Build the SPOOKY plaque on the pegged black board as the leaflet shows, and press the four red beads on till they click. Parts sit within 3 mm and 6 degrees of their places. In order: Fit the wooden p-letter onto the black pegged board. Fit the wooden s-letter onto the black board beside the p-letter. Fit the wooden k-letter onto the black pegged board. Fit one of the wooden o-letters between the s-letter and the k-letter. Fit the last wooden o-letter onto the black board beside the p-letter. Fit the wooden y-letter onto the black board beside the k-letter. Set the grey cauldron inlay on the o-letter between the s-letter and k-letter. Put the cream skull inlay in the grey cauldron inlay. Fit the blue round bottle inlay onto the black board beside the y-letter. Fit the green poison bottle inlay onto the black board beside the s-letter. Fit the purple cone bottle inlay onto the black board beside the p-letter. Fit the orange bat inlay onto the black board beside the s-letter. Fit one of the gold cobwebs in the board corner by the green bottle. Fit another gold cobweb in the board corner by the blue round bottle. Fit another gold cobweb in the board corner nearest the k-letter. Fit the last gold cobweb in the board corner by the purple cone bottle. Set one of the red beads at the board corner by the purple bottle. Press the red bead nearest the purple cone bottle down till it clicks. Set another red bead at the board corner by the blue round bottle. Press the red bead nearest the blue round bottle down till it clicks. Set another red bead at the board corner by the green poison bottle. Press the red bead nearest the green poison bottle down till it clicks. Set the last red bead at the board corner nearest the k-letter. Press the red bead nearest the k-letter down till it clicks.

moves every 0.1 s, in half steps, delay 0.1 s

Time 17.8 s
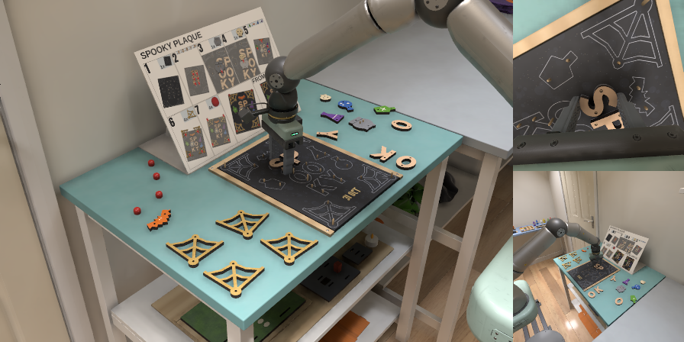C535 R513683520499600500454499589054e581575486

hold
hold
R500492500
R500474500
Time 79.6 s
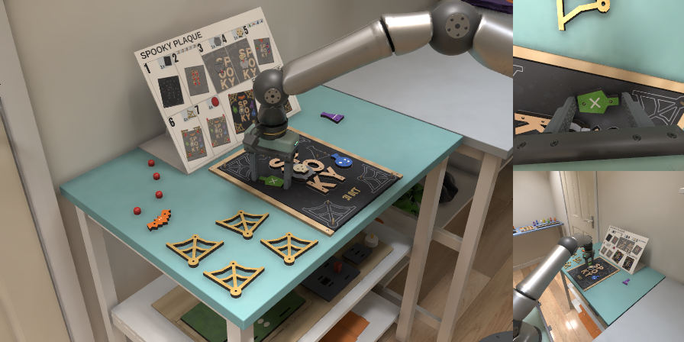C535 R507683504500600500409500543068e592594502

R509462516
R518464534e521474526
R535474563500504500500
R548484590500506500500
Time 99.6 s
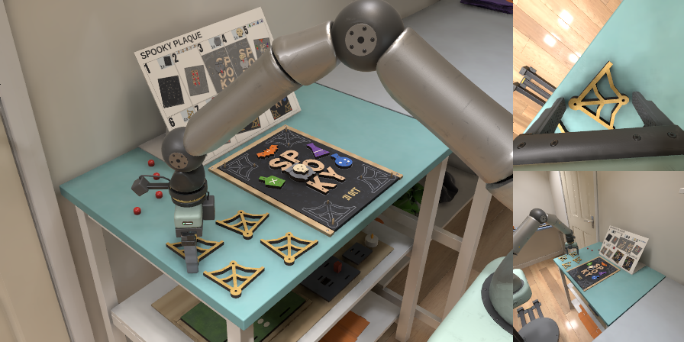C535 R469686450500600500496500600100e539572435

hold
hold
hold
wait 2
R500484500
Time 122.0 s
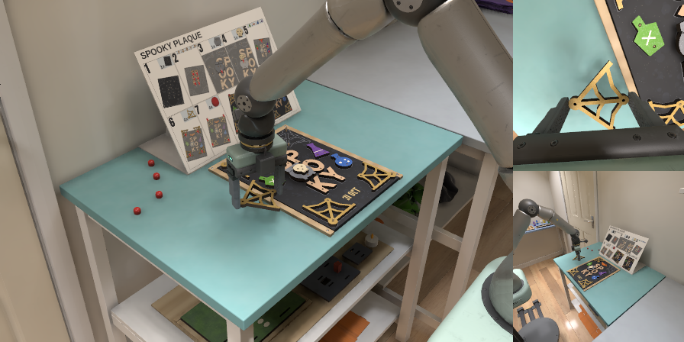C535 R500674479500600500592500540087e556557438

R526500604500578500500
R526500604502576499500
R526500604502576499500
R524500605500578500500
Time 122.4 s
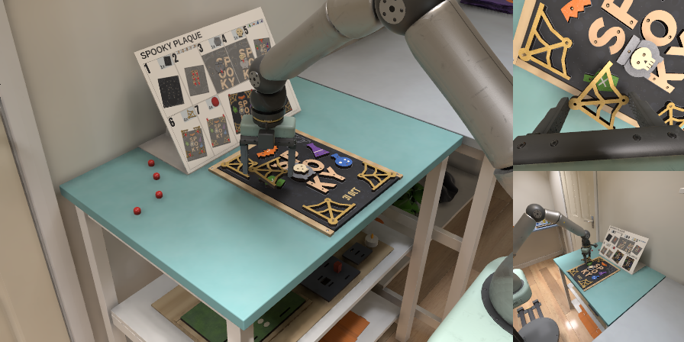C535 R506674502500600500598500481087e555564446

R526500604501578502500
R526500604503578501500
R526500604502578499500
R526502604500578500500
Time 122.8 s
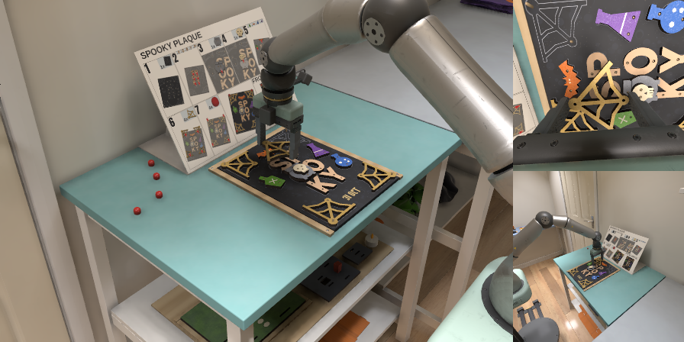C535 R512673525500600500569500428087e553575455

R524506600500576500500
R521512593503570501500
R516522569503552501500
R511528543500532500500
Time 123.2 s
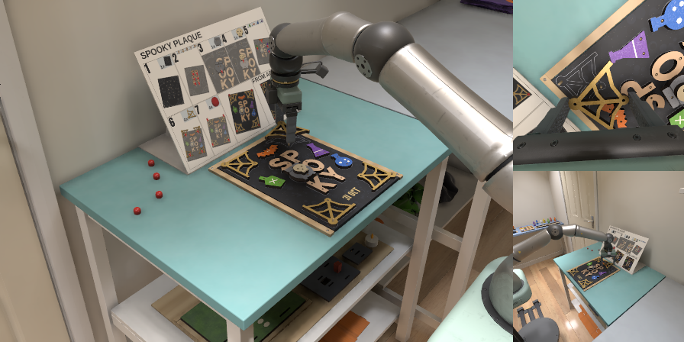C535 R517675548500600500518500402087e554594468

R504518520500514500500
R500506506
hold
hold
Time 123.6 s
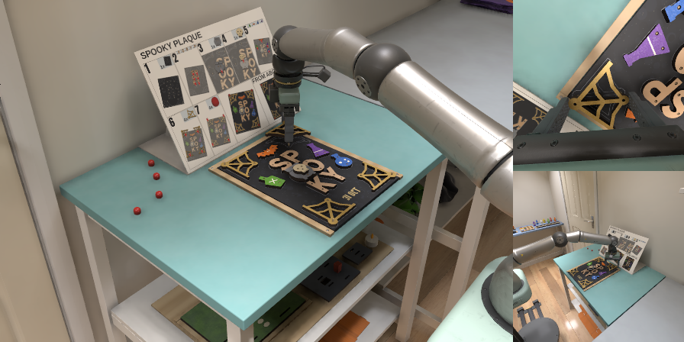C535 R518679553500600500504500400087e555603473

R500502500500502500500
R500504500
R500510500
R499514498
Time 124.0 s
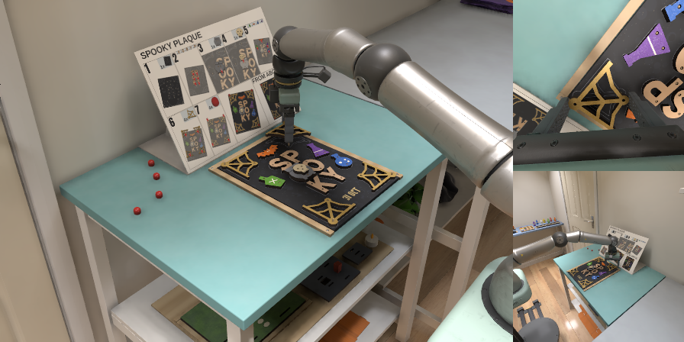C535 R518679553500600500503500400087e555603473

R499516498
R500516500
R500514500
R500508500
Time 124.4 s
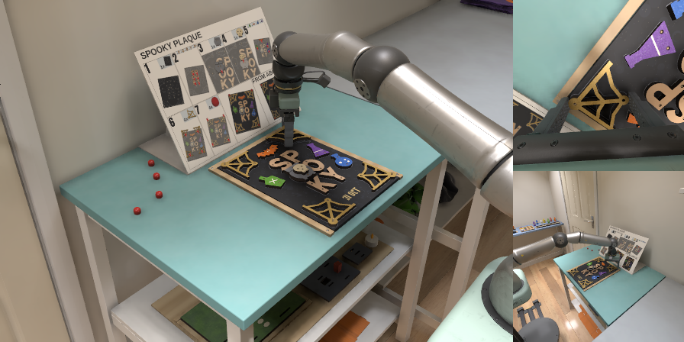C535 R518683553500600500503500400087e555604473

R500504500
hold
hold
R500500500
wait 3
R500500500500500500511
hold
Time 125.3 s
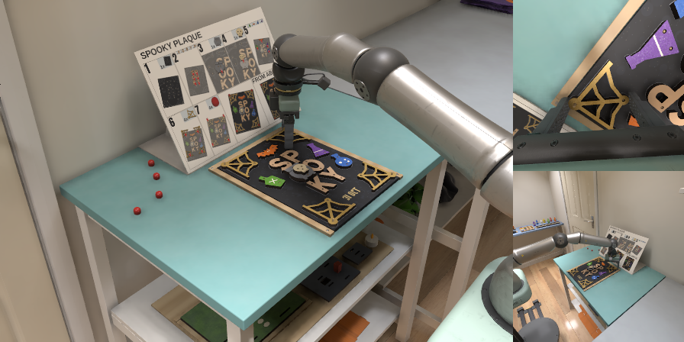C535 R518683553500600500503500400087e555605473

hold
hold
R500494500
R501478502
R498466496500496500500
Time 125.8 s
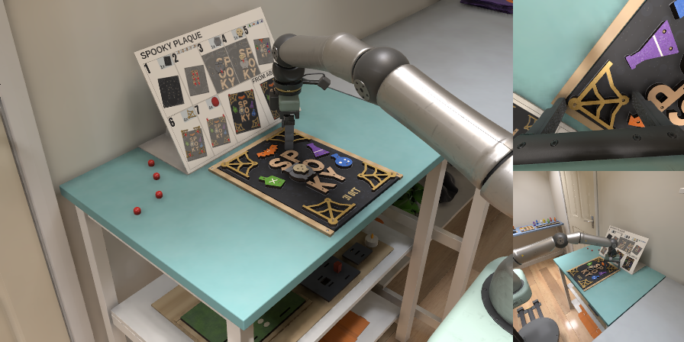C535 R518683553500600500503500400098e555604473

R492462482500486500500
R477466460501472497500
R456474436502454495500
R439484421501438493460
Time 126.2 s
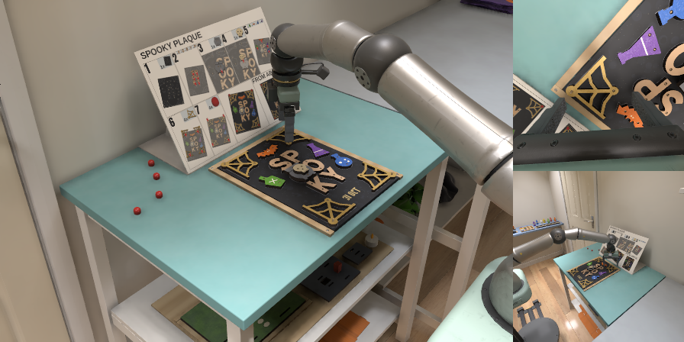C535 R516675549501600501514500401098e553596469

R429492417501432493460
R421498420502430495460
R416500422502430495462
R415500425505430496500
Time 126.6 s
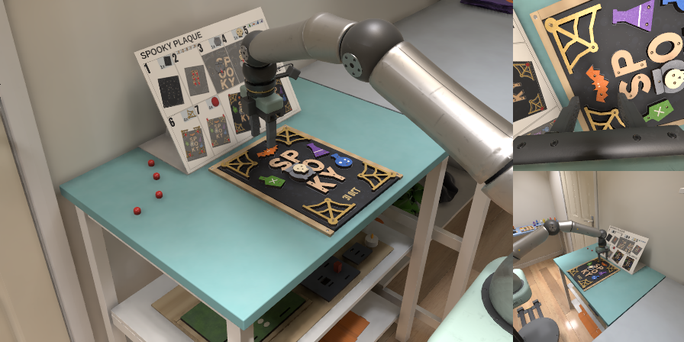C535 R501673531504600504561500421056e545586457

R411500426505430496500
R410500429506430498500
R410502433506430498500
R407500437506430498500
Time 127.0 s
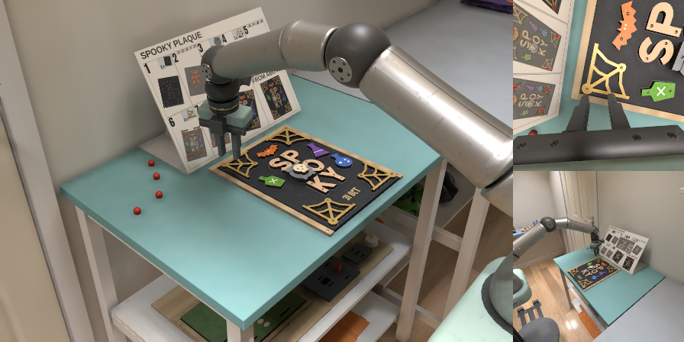C535 R481673514503599510593500464027e538584447

R401500439506430500500
R401502444505430502500
R404506451505432502500
R413512462505442502500
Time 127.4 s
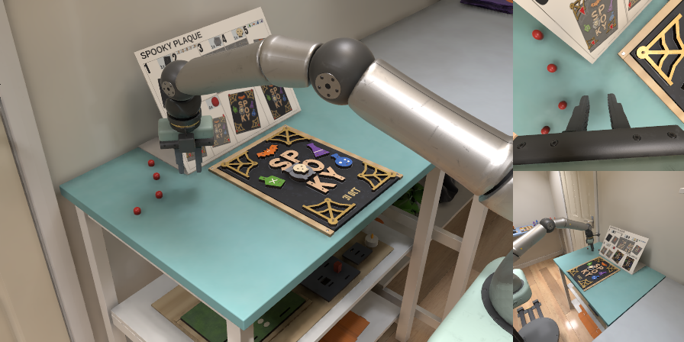C535 R460673501497599515598500518027e532589442

R436518477503460501500
R463518489501476502500
R486510497501488502500
R497502499
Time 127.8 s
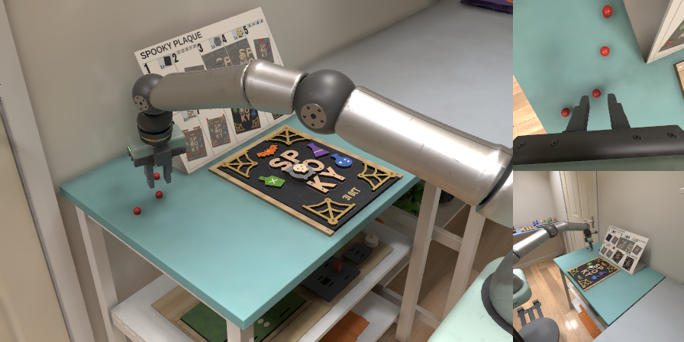C535 R445677495491598515587500550027e527601441

hold
hold
hold
R501512502
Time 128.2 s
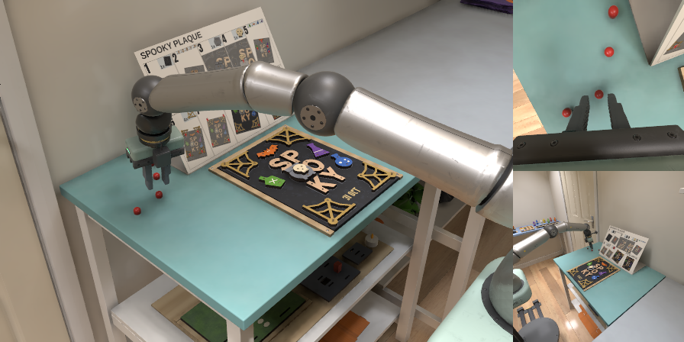C535 R445677495491598515586500551027e527601441

R499526503
R499534503
R501530502
R502522499
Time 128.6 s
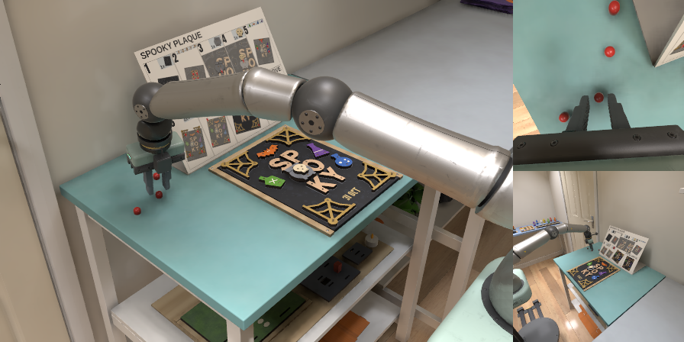C535 R445682495491598515586500551027e526604441

R500514500
hold
hold
R500500500500502500473
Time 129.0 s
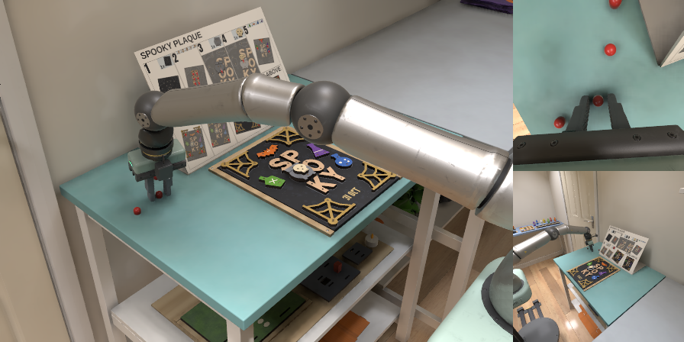C535 R445685495491598515586500551027e526606442

hold
hold
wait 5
R499500498
hold
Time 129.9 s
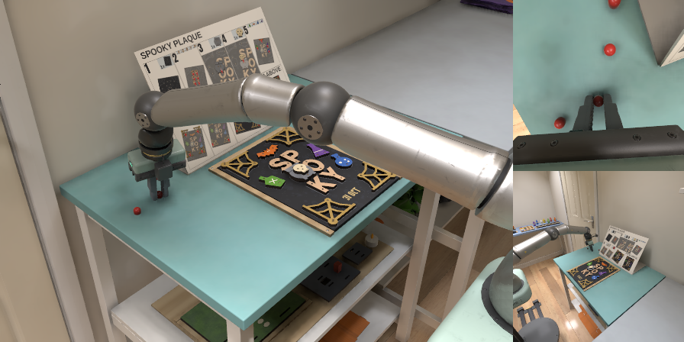C535 R445685495491598515587500550015e526606442

hold
hold
R500484500
R501468502
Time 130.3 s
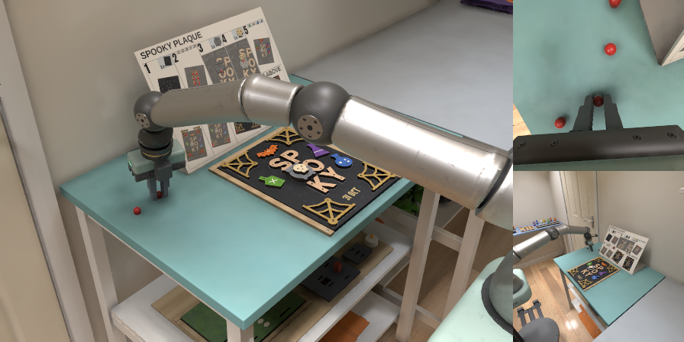C535 R445685495491598515587500550015e526606441

R514456512500498500500
R528454525500496500500
R551460546500494500500
R572476563500492500500
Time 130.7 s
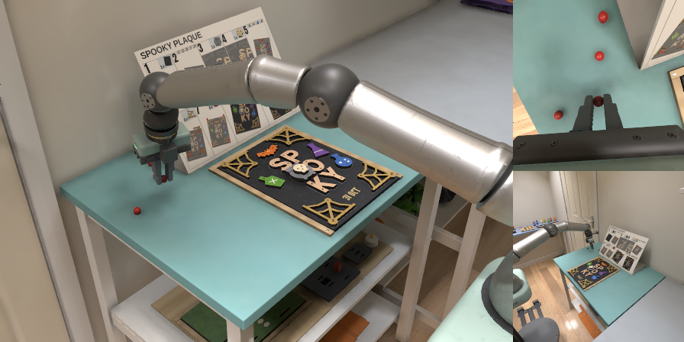C535 R449675499490598515585500552015e528599442

R585488575500490500500
R587496579499490498500
R587500579499490498500
R588502581500490500500
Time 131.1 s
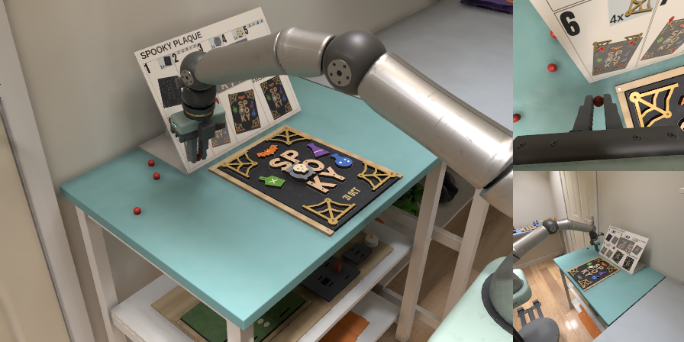C535 R468673516490598514581500558015e538589451

R589498580500490500500
R589500578500490500500
R587500579500490500500
R587500579500490500500
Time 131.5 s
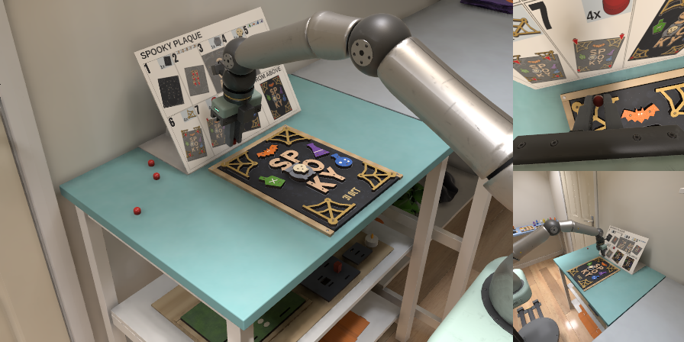C535 R487673534489598513576500564015e550586461

R587500579500492500500
R587502579500492500500
R586506577500490500500
R579512571500490500500
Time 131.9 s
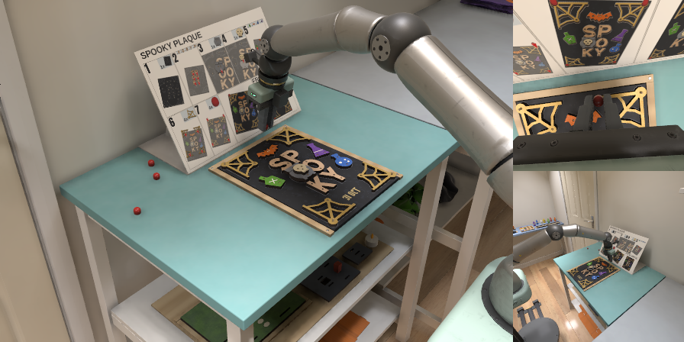C535 R507673551488598512572500570015e560589470

R558520552502494499500
R535526533502496499500
R515516515
R506508504
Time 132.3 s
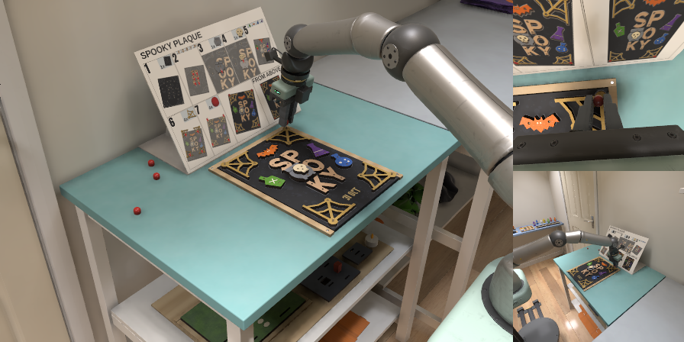C535 R518678561487598512568500573015e567596477

hold
hold
hold
R498504501
R498508501
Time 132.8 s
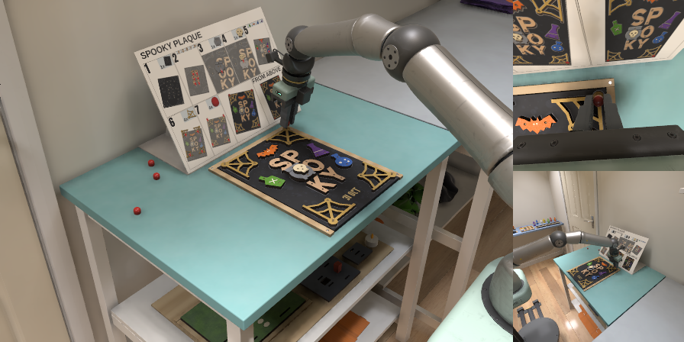C535 R518678562487598512568500573015e568597478

R500512500
R500510500
R500508500
R500504500
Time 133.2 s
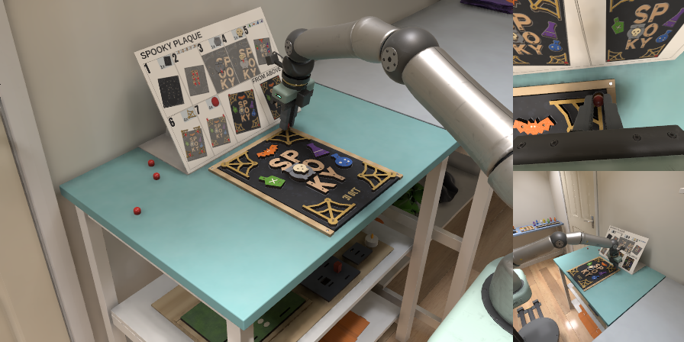C535 R518680562487598512568500573015e567598478

R500502500
hold
hold
R500500500500500500511
hold
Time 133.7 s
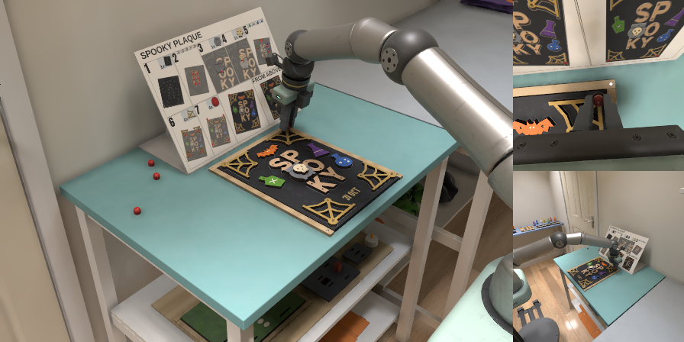C535 R518681562487598512568500573015e567598478

hold
hold
R500492500
R500480500
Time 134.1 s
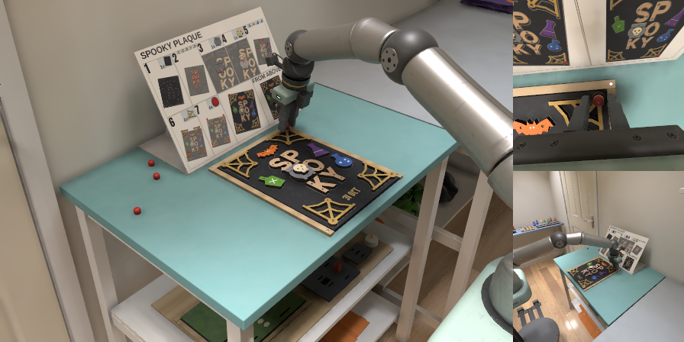C535 R518681562487598512568500573026e567598478

R500476500497500499500
R500484500497500497500
R500494500497500497500
hold
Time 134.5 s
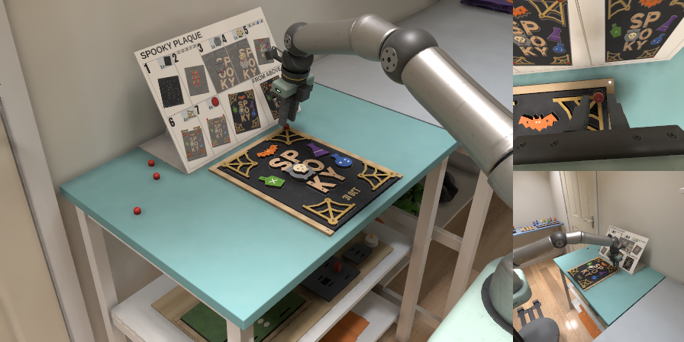C535 R518677562489599511568500573026e567598478

hold
hold
R500500500500500500474
hold
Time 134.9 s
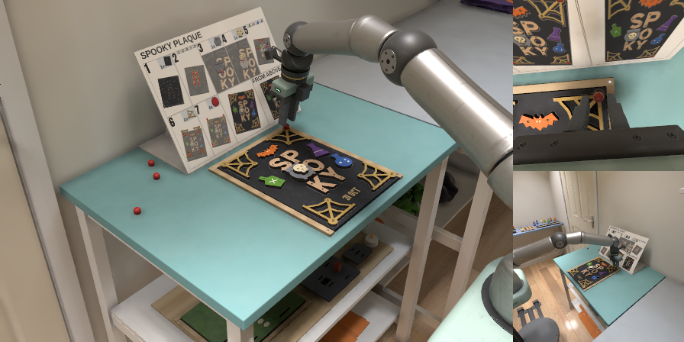C535 R518677562489599510568500573023e567599478

hold
hold
R500508500
R500520500
R500528500
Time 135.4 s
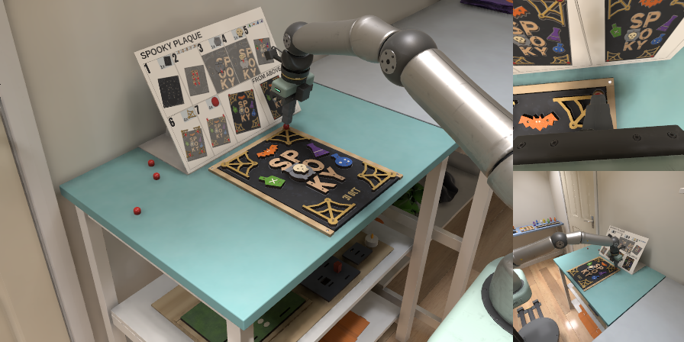C535 R518677562489599510568500573000e567599478

R500530500
R500534500
hold
R500524500
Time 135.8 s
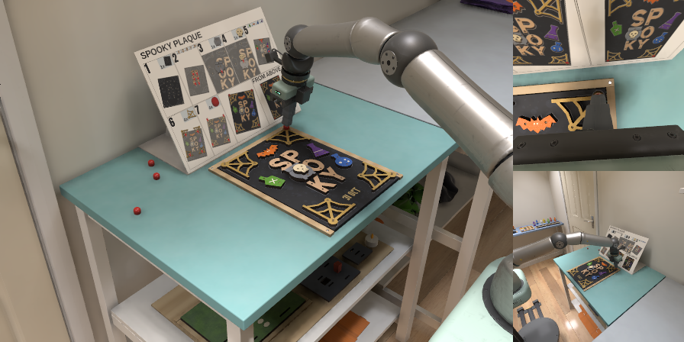C535 R518678562488599511568500573000e567599478

R500504500
R500494500
hold
hold
